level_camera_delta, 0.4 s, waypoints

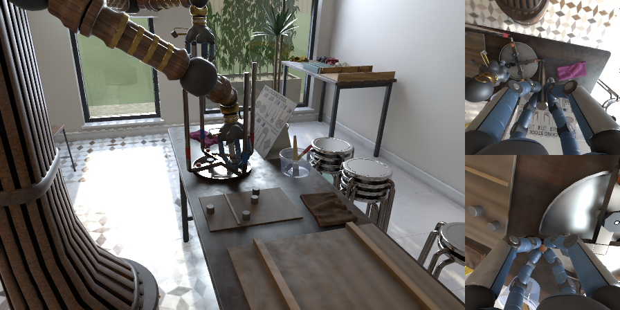R 24 617 1307, 14 97 -20, 20 17 97, 15, tips 0 -18 177, 18 0 177, 0 17 177, -17 0 177. L -138 262 1531, 0 100 0, -94 0 34, 14, tips 0 16 179, 17 0 179, 1 -17 180, -17 0 179. Base. Camera 685, 0 40 92, 100 -1 0

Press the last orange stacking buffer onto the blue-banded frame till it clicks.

R501503498500500500485t500506497i490500495m500490495r510500495 L500500500500500500486t499488494i486500492m500517490r516500491 B500500500
